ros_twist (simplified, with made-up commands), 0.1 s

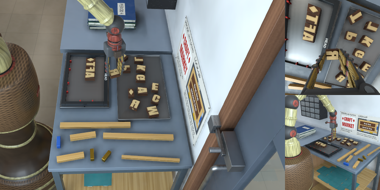R 587 13 98, 1 0 -100, 93 37 1, 49. Base. Camera 573 -1047 1197, 10 63 -77, 99 -5 9

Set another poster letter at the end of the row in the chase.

twist: {linear: {x: -0.221, y: -0.038, z: -0.020}, angular: {x: -0.04, y: 0.06, z: -0.89}}
gripper: {position: 0.040}
cmd_vel: {linear: {x: 0.000, y: 0.000}, angular: {z: 0.00}}
